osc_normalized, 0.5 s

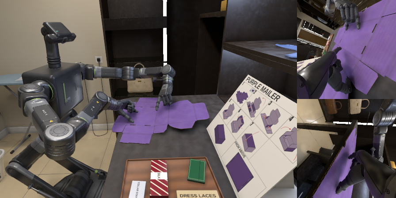R 448 -23 10, 79 0 -62, -1 100 -2, 72, tips 15 -13 123, 12 105 123, 6 43 75, -10 40 66, -21 39 60. L 622 92 13, 26 -18 -95, 39 92 -6, 65, tips 11 -14 109, 27 -143 97, 6 -44 74, -10 -40 66, -22 -39 59. Base. Camera 665 -903 484, -14 91 -39, 99 13 -4

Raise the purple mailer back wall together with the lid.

[0.000, 0.001, 0.000, 0.000, 0.000, 0.000, -0.20, -0.006, 0.002, 0.000, 0.000, 0.000, 0.000, 0.000, 0.000, 0.000, 0.000, 0.000, 0.000, 0.000, 0.000, 0.000, -0.102, -0.003, 0.149, 0.001, -0.383, -0.001, -0.28, 0.000, 0.000, 0.000, 0.000, 0.000, 0.000, 0.000, 0.000, 0.000, 0.000, 0.000, 0.000, 0.000, 0.000, 0.000, 0.000, 0.000, 0.000]
